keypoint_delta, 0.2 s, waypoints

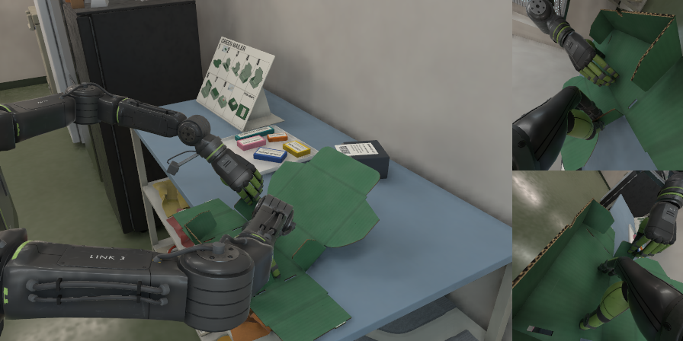R -7 662 797, 20 97 13, -46 -2 89, 96, tips 15 -13 123, 21 104 125, 4 107 125, -13 107 122, -28 104 102. L -37 605 955, 42 87 27, -54 1 84, 0, tips 13 -37 124, 21 -50 125, 4 -50 125, -12 -47 122, -28 -49 110. Base. Camera 1437, -2 48 88, 100 3 0

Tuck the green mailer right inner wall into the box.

R500516500498496498507504484t503504501i500487503m500501500r500500500l500500499 L465510477506496505506496505t504483494i499510496m501504498r500500500l500500500 B500500501
